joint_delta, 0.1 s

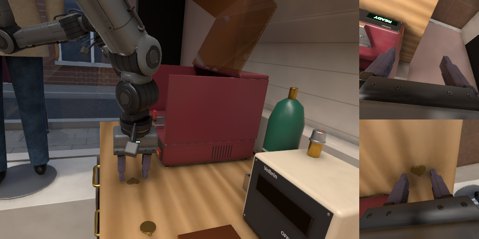R joints 70 32 -124 67 -36 7 43, 489 -259 921, 0 17 -98, -100 4 0, 46. L joints 4 16 -26 113 10 -86 27, 496 173 1110, 47 6 -88, -14 99 0, 94. Torso joints 690. Base. Camera 419 -746 1220, 33 90 -30, 94 -32 9

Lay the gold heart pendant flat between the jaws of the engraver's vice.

R497499500496502501499500
